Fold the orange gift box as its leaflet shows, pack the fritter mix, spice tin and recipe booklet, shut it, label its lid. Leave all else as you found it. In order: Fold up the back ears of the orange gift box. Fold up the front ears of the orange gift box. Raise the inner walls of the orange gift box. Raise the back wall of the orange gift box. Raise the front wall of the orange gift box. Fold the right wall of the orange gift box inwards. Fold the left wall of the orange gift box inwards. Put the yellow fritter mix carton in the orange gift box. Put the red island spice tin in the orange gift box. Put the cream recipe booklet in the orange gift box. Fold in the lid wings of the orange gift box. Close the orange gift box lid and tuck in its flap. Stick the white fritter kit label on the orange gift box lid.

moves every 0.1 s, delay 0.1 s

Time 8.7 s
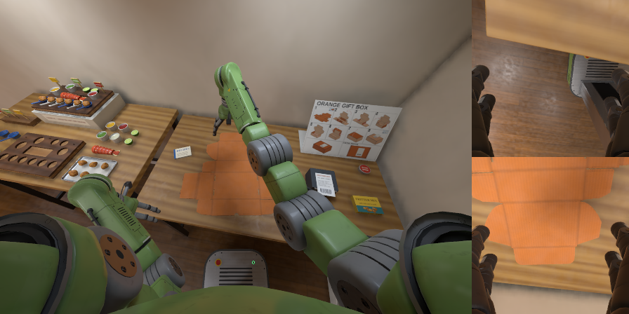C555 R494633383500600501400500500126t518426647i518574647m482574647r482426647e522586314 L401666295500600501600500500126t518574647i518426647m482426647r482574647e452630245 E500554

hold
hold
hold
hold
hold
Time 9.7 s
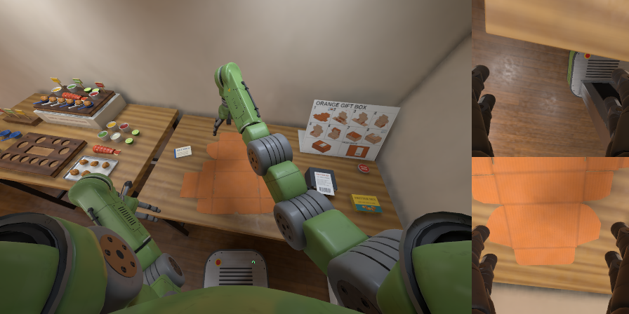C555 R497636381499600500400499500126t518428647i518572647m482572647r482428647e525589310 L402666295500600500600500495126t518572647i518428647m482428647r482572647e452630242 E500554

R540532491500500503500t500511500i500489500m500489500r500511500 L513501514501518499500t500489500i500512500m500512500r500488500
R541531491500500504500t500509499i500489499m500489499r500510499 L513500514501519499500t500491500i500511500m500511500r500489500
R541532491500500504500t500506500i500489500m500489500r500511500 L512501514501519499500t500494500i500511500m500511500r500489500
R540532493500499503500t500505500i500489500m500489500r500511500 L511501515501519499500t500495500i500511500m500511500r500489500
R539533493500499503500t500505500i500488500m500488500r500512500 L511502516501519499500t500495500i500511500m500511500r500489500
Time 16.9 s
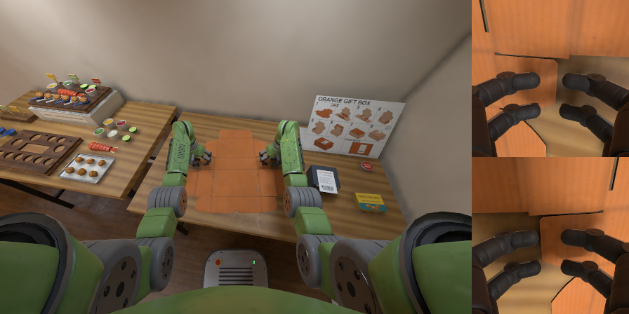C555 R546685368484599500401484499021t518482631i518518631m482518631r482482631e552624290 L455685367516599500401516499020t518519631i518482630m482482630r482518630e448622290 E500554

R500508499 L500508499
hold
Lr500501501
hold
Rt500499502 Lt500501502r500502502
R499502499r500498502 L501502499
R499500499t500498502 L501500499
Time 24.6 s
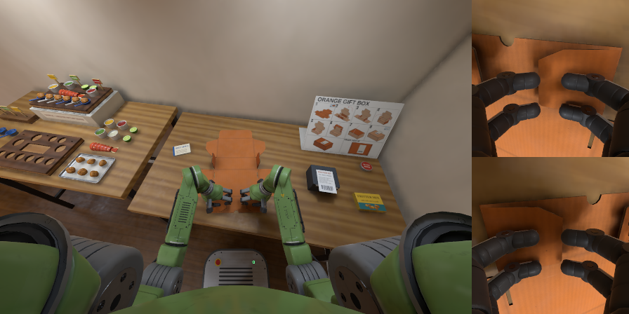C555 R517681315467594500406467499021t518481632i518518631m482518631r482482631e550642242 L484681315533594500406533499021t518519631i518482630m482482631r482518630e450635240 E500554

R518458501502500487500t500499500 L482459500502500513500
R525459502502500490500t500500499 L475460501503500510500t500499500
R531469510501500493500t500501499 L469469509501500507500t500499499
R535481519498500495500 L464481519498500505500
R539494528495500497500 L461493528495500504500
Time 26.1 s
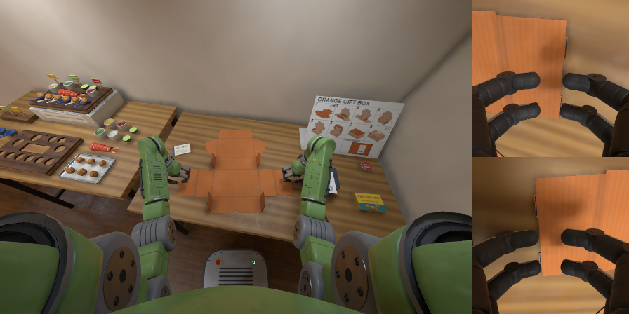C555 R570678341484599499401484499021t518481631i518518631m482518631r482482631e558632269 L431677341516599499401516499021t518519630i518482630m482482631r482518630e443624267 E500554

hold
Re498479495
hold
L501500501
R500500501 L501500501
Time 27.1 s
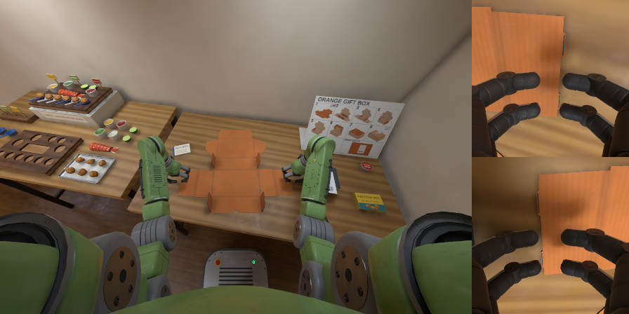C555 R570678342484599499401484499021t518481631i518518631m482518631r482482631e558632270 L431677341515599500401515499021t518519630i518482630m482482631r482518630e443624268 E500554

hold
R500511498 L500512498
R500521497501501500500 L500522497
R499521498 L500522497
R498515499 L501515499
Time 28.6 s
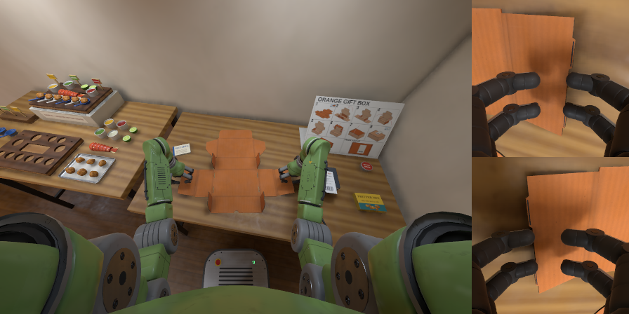C555 R564676342485599501401485500025t518478632i518518631m482518631r482478632e556633268 L437676341515599500401515499024t518523632i518482630m482482631r482522632e445625267 E500554

R474481499499500505500t500507497r500506497 L526481499500500495500t500492497r500493498
R471486499499500506500t500508498r500506498e496491499 L529486499499500493500r500494498e502500500
R469491499500500508500r500505499 L531492499499500492500t500494499r500495499
R469495499500500508500r500502501 L531496499499500492500
R469500498499500507500r500500502 L531500499500500493500r500501502e504501497
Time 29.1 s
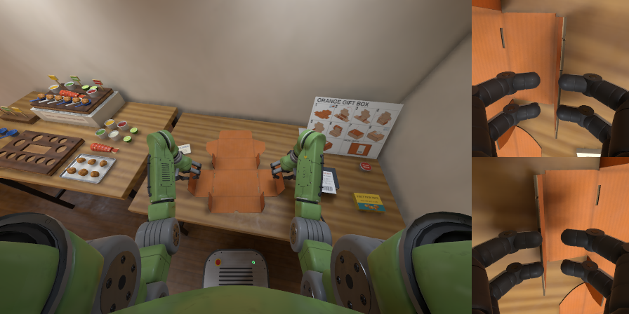C555 R548668342474597500403474500016t518487628i518518631m482518631r482486628e554630269 L452668341526597500403526499015t518513628i518482630m482482631r482514628e447625267 E500554

R471504498499500506500t500499502r500498502 L529504499500500494500t500501502
R480509498500500503500t500497503r500496503 L520510498500500497500t500503503r500504503
R490513499500500499500t500496503 L509514498500500501500t500504503r500504503
R501513499500500492500t500495503r500496503 L499513499500500508500t500504503r500504502
R508509499501500488500t500496502r500498501 L492508499500500513500t500503501
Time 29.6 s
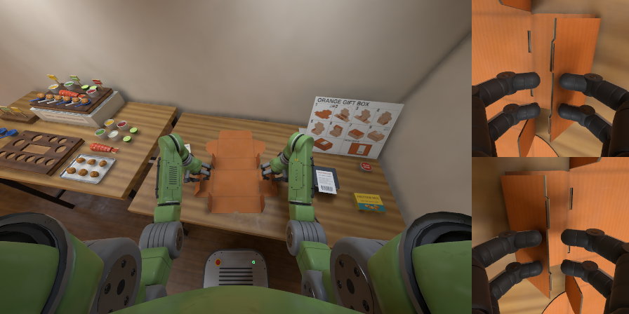C555 R542673341476597500403476500019t518483631i518518631m482518631r482483631e551633268 L459673341524597500403524499019t518517631i518482630m482482631r482517631e449627265 E500554

R507504498501500491500r500499500 L493504498500500509500t500502501
R502500498500500496500 Lt500502501
Rt500500499r500500499 Lt500501500
Lr500500499
Rt500501499
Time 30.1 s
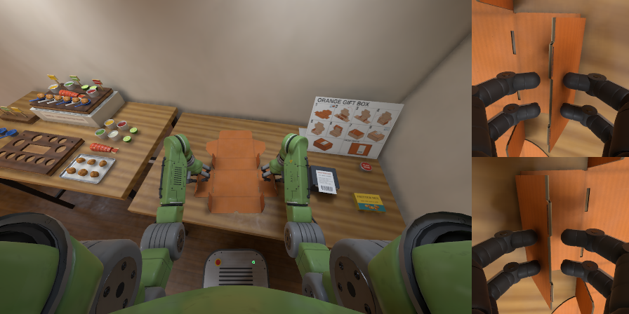C555 R544674341485599500401485500022t518481631i518518631m482518631r482481630e550633267 L457674341516599500401516499022t518520631i518482630m482482631r482519631e450627265 E500554

Rt500501499 Lt500499499
R501500499i500495500m500495500 L499500500500500501500i500505500m500505500
R502500499500500499500 L498500500500500502500
R503501500500500498500i500495500m500495500 L497500499500500503500i500505500m500505500
R503501500500500497500i500495500m500495500 L497501499500500503500i500505500m500505500
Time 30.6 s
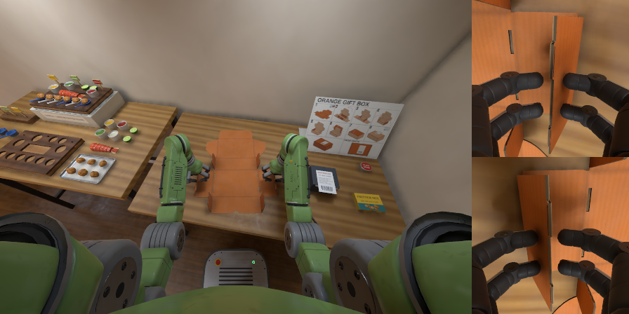C555 R545674341486599500401486500017t518481630i518514631m482514631r482481630e550633267 L456674341514599500401514499017t518519631i518487631m482486631r482519630e450626265 E500554

R504500499500500497500i500495500m500495500 L497501499500500503500i500505500m500505500
R504500499501500497500i500495500m500495500 L497500499i500505500m500505500
R503501499501500497500i500495500m500495500 L497500499501500502500i500505500m500505500
R503501499500500497500i500495500m500495500 L496501499501500503500i500505500m500505500
R503500499500500497500t500504499i500496498m500496498r500504499 L496501499500500503500t500493497i500507495m500508495r500492496
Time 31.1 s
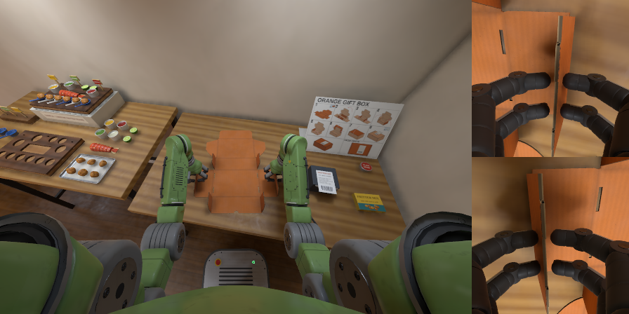C555 R547675341492600500400492500009t518482630i518507631m482507631r482481630e550633267 L454675341509600500400509500009t518519630i518494631m482493631r482519630e450626265 E500554

R503500499500500497500t500511495i500488491m500488491r500514493 L497501500500500503500t500487493i500515488m500515488r500482490
R503501499t500516491i500481484m500481484r500523486 L497500500500500503500t500482489i500521481m500521481r500475484
R503501499500500498500t500515491i500481484m500481484r500522485 L497500499500500503500t500486492i500518486m500518485r500479487
R502501499500500498500i500482486m500482486r500521487 L499500499500500502500i500517487m500517487r500480488
Rm500483487
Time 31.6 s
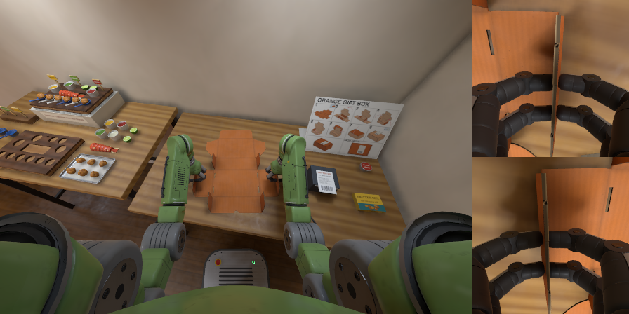C555 R549675341497600500400497499000t518487628i518502627m482502627r482486628e550633267 L452675341503600500400503500000t518513628i518498627m482498627r482513628e450626265 E500554

Rt500513492 Lr500480487
Lm500517486
R498496499500500500500 L502496499500500500500
R496489499500500498500 L504489499500500502500
R494483498500500497500 L506484499500500503500
R493481498500500497500 L507481499500500503500
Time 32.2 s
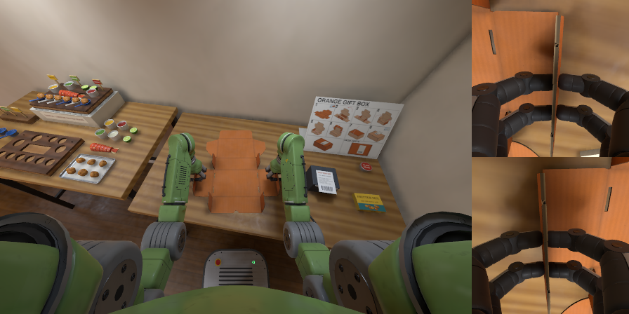C555 R548671341501600500400501500000t518487629i518502627m482502627r482487629e549631267 L453671341499600500400499500000t518513629i518498627m482498627r482513628e451624265 E500554

R490479499500500497500 L510479498500500503500
R486477499500500497500 L514477499500500503500
R483477499500500497500 L518477499500500503500
R480479499500500498500 L521479499500500502500
R477483499500500499500 L522483499500500501500
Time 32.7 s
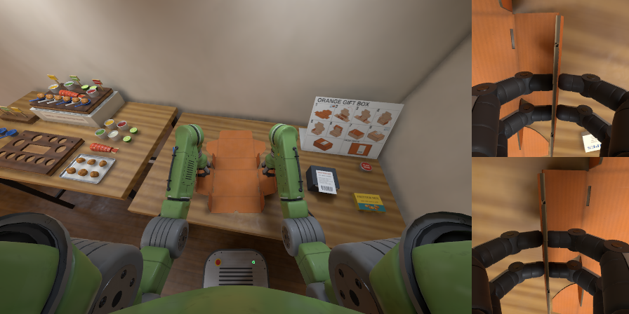C555 R541661341507600500400507500000t518487629i518502628m482502627r482487629e546624269 L460661341493600500400493500000t518513629i518498627m482498627r482513628e454619267 E500554

R476487499 L523487499
R480491499 L520491499
R489496499 L511496499
hold
R499501499500500501500
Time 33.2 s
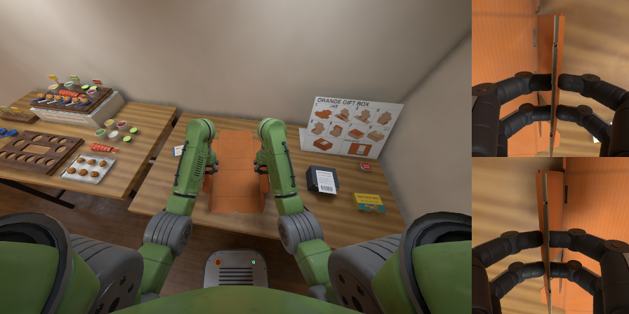C555 R534656342508600500400508500000t518487628i518502628m482502627r482487629e544621271 L467657341493600500400493500000t518513628i518498627m482498627r482513628e456616269 E500554

hold
Rt500508495i500490493m500490493r500512493 Lt500492495i500510493m500510493r500488493
Rt500501500i500498500m500499500r500502500 Lt500499500i500501500m500501500r500498500
Rt500499500i500501500m500501500r500499500 Lt500501500i500499500m500499500r500501500
Rt500498500i500501500m500501500r500499500 Lt500502500i500499500m500499500
Rt500498499i500502499m500502499r500498499 Lt500502499i500498499m500498499r500502499
Rt500498499i500502499m500502499r500498499 Lt500503499i500498499m500498499r500502499
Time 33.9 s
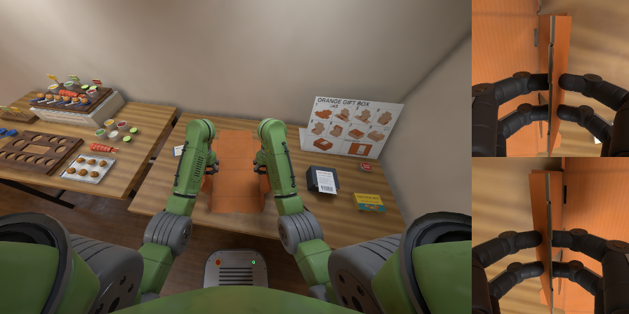C555 R534657341507600500400507500004t518485629i518504628m482504628r482485629e544621270 L467657341493600500400493500003t518515629i518496628m482496628r482515628e456616269 E500554

Rt500492502i500513501m500513501r500491501 Lt500508502i500487501m500487501r500509501
Rt500491501i500517502m500517502r500488501 Lt500512502i500480502m500480502r500517502
Rt500493501m500514502r500491501 Lt500511503i500481503m500481503r500520503
Rm500508502r500496501 Li500487502m500487502r500510502
Rt500499501i500504501r500501501 Lt500503501r500501500
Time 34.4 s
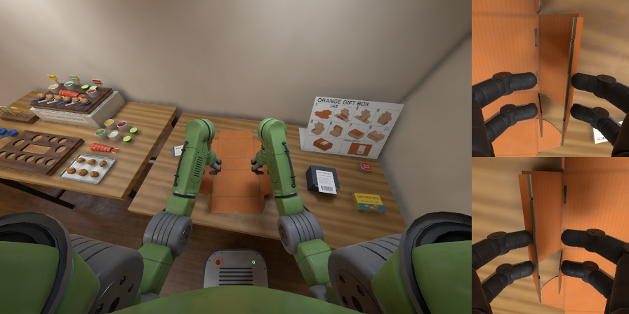C555 R534657341507600500400507500030t518475630i518520630m482520630r482474630e544621270 L467657341494600500400494500037t518529632i518476630m482476630r482534631e456616269 E500554

Rt500500501r500503501 Lr500495499
Rt500501501m500501500r500504500 Lr500494500
Rt500501500 Lt500499499
Rt500502500 Lt500501499r500499500
Rt500503500r500502500 Lt500497499r500498500
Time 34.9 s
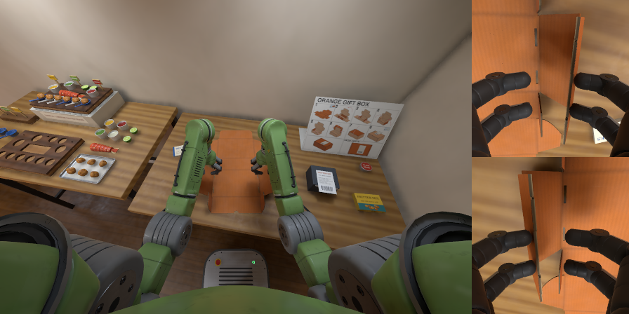C555 R534657341507600500400507500030t518476631i518522630m482522631r482477631e544621270 L467657341493600500400493500041t518530631i518473631m482473631r482529631e456616269 E500554

R502495501500500501500r500502500 L498495501501500499500
R508486505501500504500 L492487505501500497500
R509485513500500505500e505484513 L490485508501500495500e497495505
R504495525495500504500 L496493508501500496500
R497505535491500503500r500499500 L503504508500500497500e500499507
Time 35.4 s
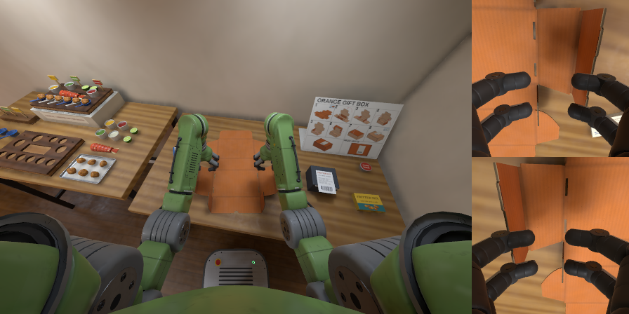C555 R536654348501600497400501500028t518478631i518522630m482522631r482478631e545616278 L465653345499600502400499500038t518527631i518473631m482473631r482527631e455616272 E500554

R492513541488500501500 L508513508e502501506
R489516543487500500500 L510515507
R489516538489500500500 L510517505499500500500
R490515533491500500500e492467550 L509519503
R493516520494500500500e495469534 L506525500
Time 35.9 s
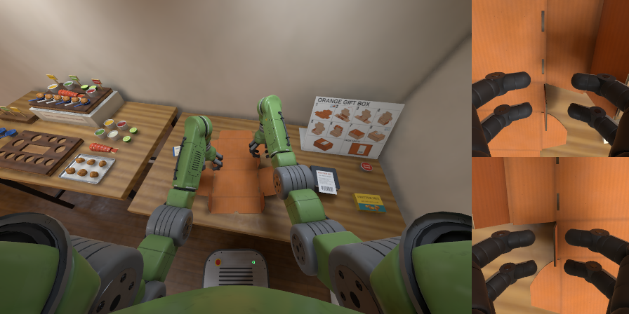C555 R531663368500596472400500500028t518478631i518522630m482522631r482477631e541604306 L470663347500600500400500500038t518527631i518473631m482473631r482527631e456618273 E500554

R496515508 L502530498
R499512500 L500524497
R500503499 L500509499
hold
hold
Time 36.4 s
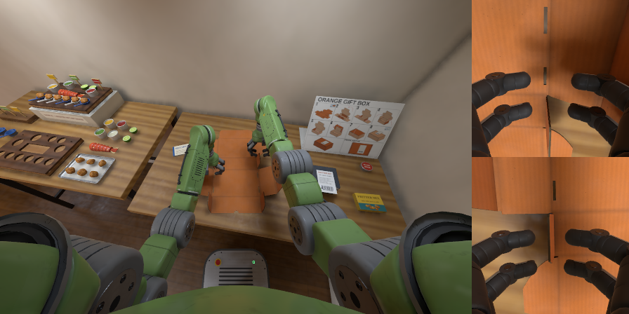C555 R531665370500596472400500500028t518478631i518522630m482522631r482477631e541600311 L470670348500600500400500500038t518527631i518473631m482473631r482527631e456622273 E500554

R500500499
L500499499
hold
L500498498
R500499497
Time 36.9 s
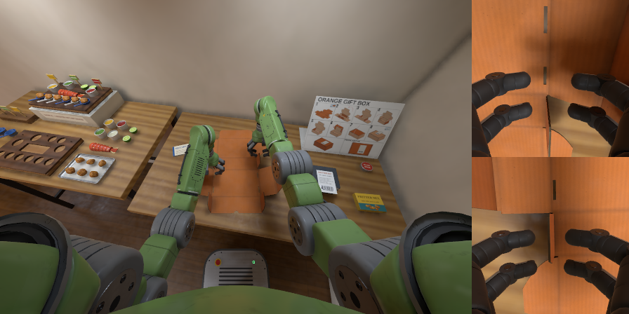C555 R531666370500596473400500500028t518478631i518522630m482522631r482477631e541601310 L470670348500600500400500500038t518527631i518473631m482473631r482527631e456622273 E500554

hold
hold
hold
R501509499t500504500i500496500m500496500r500504500 L500499500
R501518499t500505500i500495500m500495500r500505500 L501499501
R500522498i500495500m500495500r500505500
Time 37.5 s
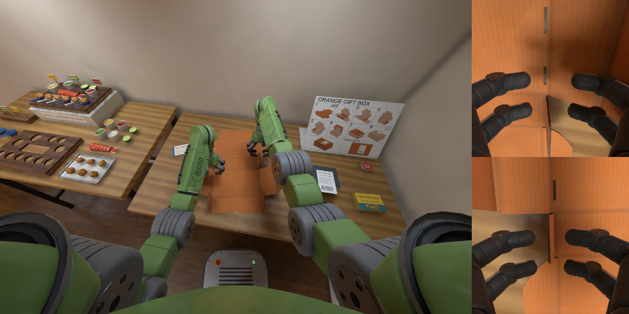C555 R531669370500596472400500500024t518480631i518520631m482520631r482479631e541603310 L470670348500600500400500500038t518527631i518473631m482473631r482527631e456622273 E500554

R500520498t500503500i500495500m500495500r500505500 L501499499
R500512498t500502500i500495500m500495500r500505500
R499503499t500503500i500495500m500495500r500505500
R498499499t500503500i500495500m500495500r500505500
R498499498t500504500i500495500m500495500r500505500
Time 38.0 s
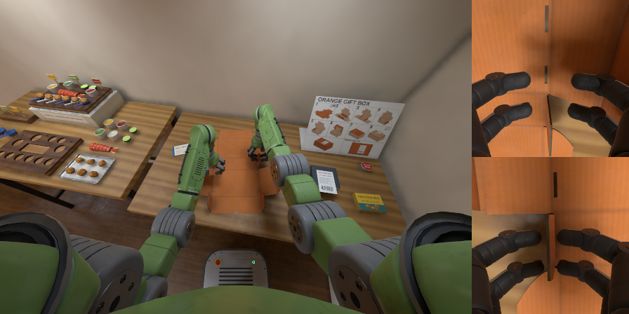C555 R531675370500596472400500500011t518486631i518512631m482512631r482487631e540605311 L470670348500600500400500500038t518527631i518473631m482473631r482527631e456622273 E500554

R498499498t500504500i500495500m500495500r500505500
Rt500504500i500495500m500495500r500505500
R499499499t500504500i500495500m500495500r500505500
Rt500505500i500496500m500499500r500500499
Rt500503497i500495497m500495497r500506496
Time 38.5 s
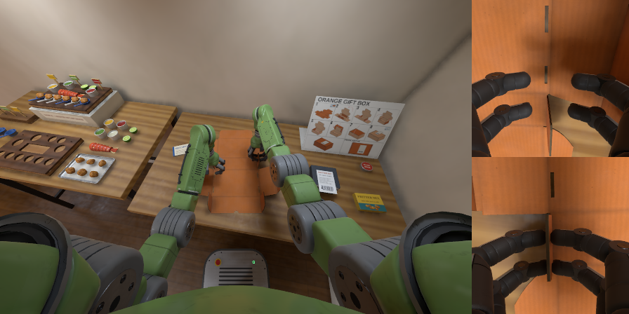C555 R530675370500596473400500500000t518491632i518507631m482507631r482491632e540605311 L470670348500600500400500500038t518527631i518473631m482473631r482527631e456622273 E500554

Rt500508492i500486489m500485489r500516489
Rt500514488i500478482m500477482r500524482
Rt500515488i500476480m500476480r500525480
R500498497504500500500
R500496495508500500500r500525481
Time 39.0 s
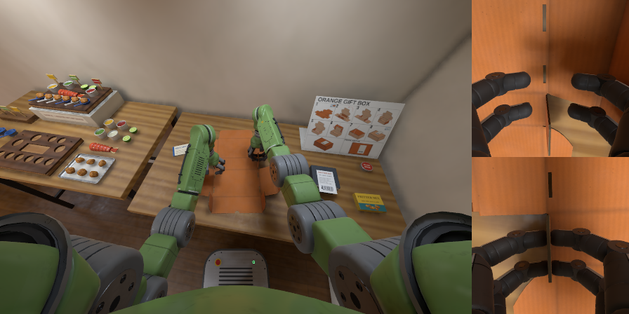C555 R530676370500596473400500500000t518492629i518506630m482507630r482492630e540607309 L470670348500600500400500500038t518527631i518473631m482473631r482527631e456622273 E500554

R501495491511500500500
R500494490514500500500
R500495489516500500500
R500496490517500500500
R500497490517500500500
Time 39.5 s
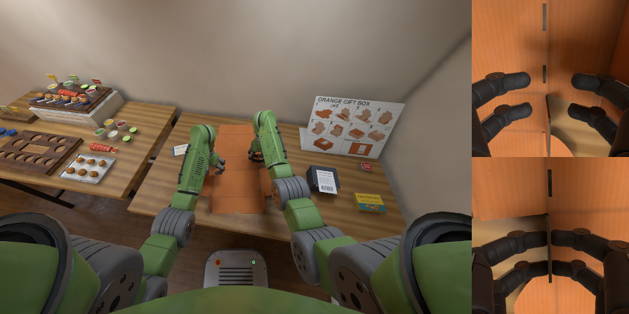C555 R530673367500600497400500500000t518492629i518506630m482506630r482492630e542620290 L470670348500600500400500500038t518527631i518473631m482473631r482527631e456622274 E500554

R500498489517500500500
R500499489517500500500
R500499489518499500500t500514491m500475479r500525480
R500499489518499500500
R500500489518500500500
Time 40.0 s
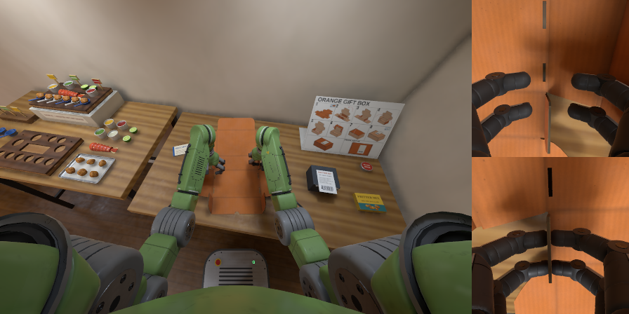C555 R530671362500595531400500499000t518492629i518506630m482506631r482492631e544632269 L470670348500600500400500500038t518527631i518473631m482473631r482527631e456622274 E500554

R500501489518500500500
R500502490518500500500
R499503490518500500500
R499504489518500500500
R500504489518500500500m500475478r500526479
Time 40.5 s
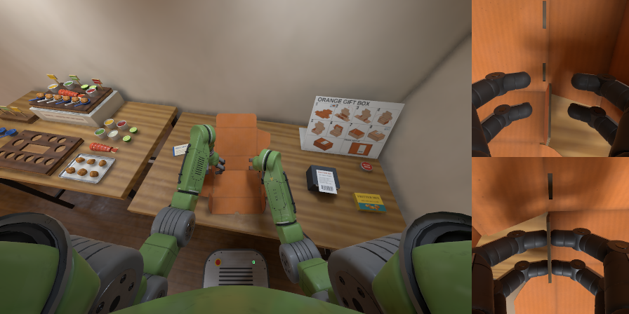C555 R530672358500583556400500500000t518492629i518506630m482506631r482492631e548639248 L470670348500600500400500500038t518527631i518473631m482473631r482527631e456622274 E500554

R500503490517500500500
R500502494511500500500
R500502497505499500500
hold
hold
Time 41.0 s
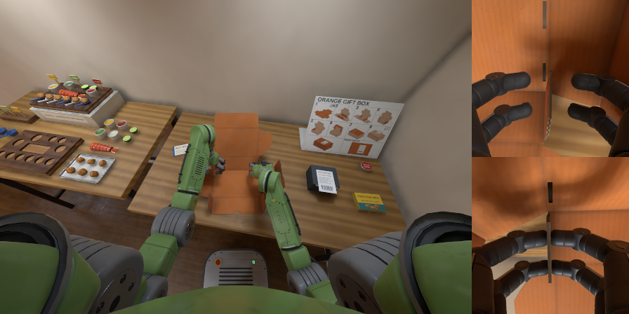C555 R530672356500571570400500500000t518492629i518506630m482506631r482492631e551641239 L470670349500600500400500500038t518527631i518473631m482473631r482527631e456622275 E500554

hold
hold
Lt500491502i500506503m500506503r500494503
hold
Lt500493502i500506503m500506503r500494503
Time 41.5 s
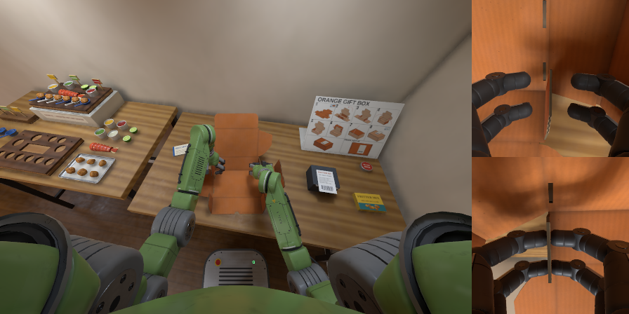C555 R530672356500571570400500500000t518492629i518506630m482506631r482492631e551641239 L470670349500600500400500500032t518523632i518475632m482475632r482525632e456622274 E500554

Lt500498502i500507503m500507503r500493503
Rt500513492i500476481m500475477r500526478 Li500504503m500507503r500493503
Lt500500502i500502503m500507502r500493502
Lt500501502i500498503m500507502r500493502
Lt500501503i500497504m500507502r500493502
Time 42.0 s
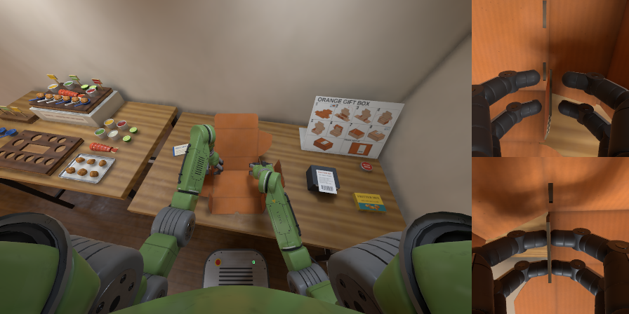C555 R530672356500571570400500500000t518492629i518506630m482506631r482492631e551641238 L470670349500600500400500500021t518519635i518481637m482485637r482515637e456622274 E500554

Li500497504m500507502r500493502
Lt500501502i500496503m500507501r500493501
Li500496503m500508500r500492500
Lt500501502i500495504m500508500r500492500
Rt500510495i500481487m500480483r500521484 Lt500504504i500496503m500508500r500492500
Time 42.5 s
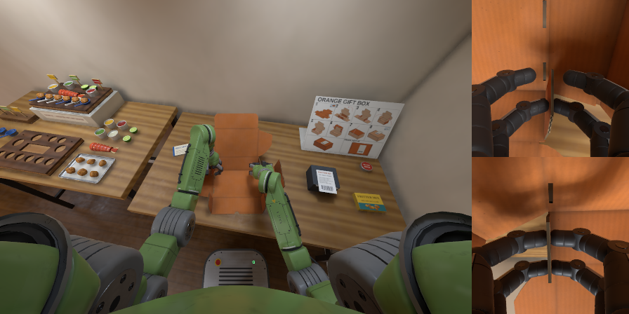C555 R530672356500571570400500500000t518492629i518506630m482506631r482492631e551641239 L470669349500600500400500500028t518520639i518476642m482492640r482508640e456622274 E500554

Rt500503498i500493496m500492495r500508495 Lt500509507i500495503m500509499r500491499
Rt500499500i500500501m500501500r500500501 Lt500510507i500496502m500510497r500489497
Ri500501500r500499500
Rt500498500i500502500m500502500r500498500
Rt500498499i500503499m500502499r500498499
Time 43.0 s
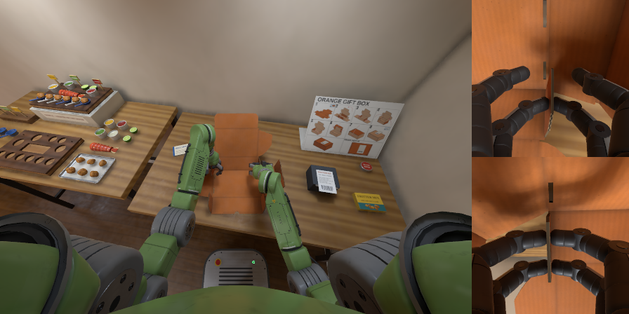C555 R530672356500571570400500500001t518491630i518507630m482508631r482491632e551641239 L470669349500600501400500500046t519531647i518470646m482493643r482507643e456622275 E500554

Rt500494500i500507500m500507499r500494499
Rt500489500i500512500m500512499r500489499
Rt500489502i500512501m500513500r500489500
Rt500493501m500509500
hold
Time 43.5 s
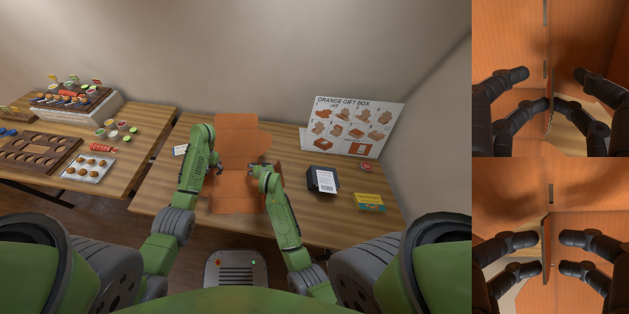C555 R530672356500571571400500499027t518478631i518520631m482521630r482479631e551641238 L470669349500600501400500500046t519531647i518469646m482493643r482507643e456622274 E500554

hold
hold
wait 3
R499497498 L500503497
R499487494 L502505493
R500475488 L504508489
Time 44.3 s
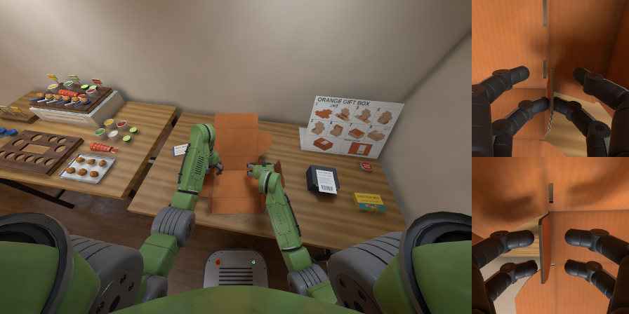C555 R530670355500571571400500499029t518477631i518522631m482523630r482478631e551641237 L471669348500600501400500500046t519531647i518469646m482493642r482507643e456622273 E500554

R500471483501500500500 L503510487
R501476479502500500500 L501512486
R501487469505500500500 L500513487
R501497458508500500500 L500514489
R502503452509501500500e532483445 L500513491
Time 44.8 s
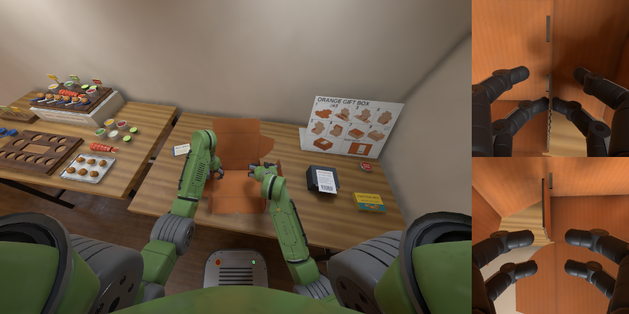C555 R530660340500566575400500499029t518477631i518522631m482523630r482478631e557638223 L472673343500600501400500500046t519531647i518469646m482493642r482507643e456625269 E500554

R503505450510501500500e542477448 L500511492
R502507449510500500500 L500508495
R502508451510499500500
R502512461508499500500
R501516474506500500500
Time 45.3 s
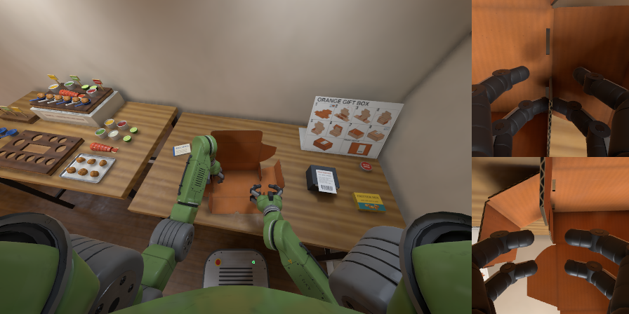C555 R531663317500553585400500500029t518477631i518522631m482523630r482478631e585626207 L472675341500600501400500500046t519531647i518469646m482493642r482507643e455626267 E500554

R500512487
R499504496501500500500
hold
Re500506498
hold
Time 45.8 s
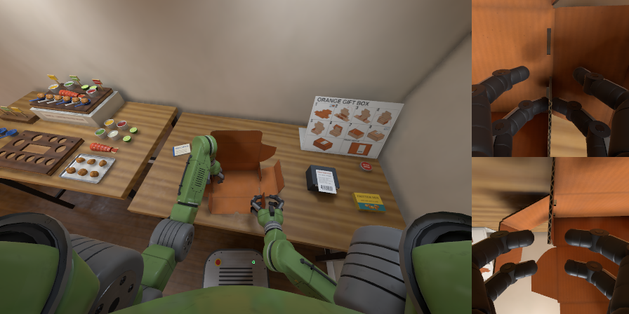C555 R532667312500550587400500500029t518477631i518522631m482523630r482478631e591625211 L472675341500600501400500500046t519531647i518469646m482493642r482507643e455626267 E500554

hold
R500511500t500504500i500497500m500497500r500503500
R500521499t500506500i500495500m500495500r500505500
R499525499i500495500r500505500
R499523499t500503500i500495500m500495500r500505500
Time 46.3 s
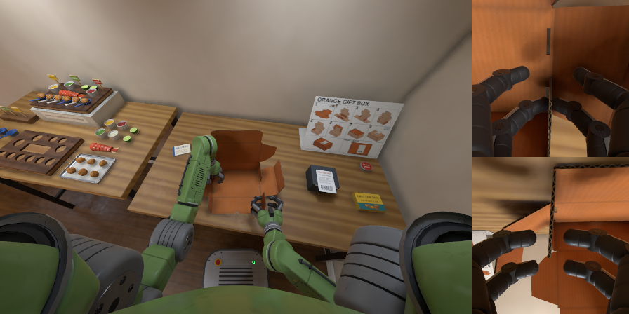C555 R532673312500550587400500500021t518482631i518519631m482519630r482481631e591627212 L472675341500600501400500500046t519531647i518469646m482493642r482507643e455626267 E500554

R498514499t500502500i500495500m500495500r500505500
R497504499t500502500i500495500m500495500r500505500
R496500500t500503500i500495500m500495500r500505500
Rt500504500i500495500m500495500r500505500
R498500500t500504500i500495500m500495500r500505500
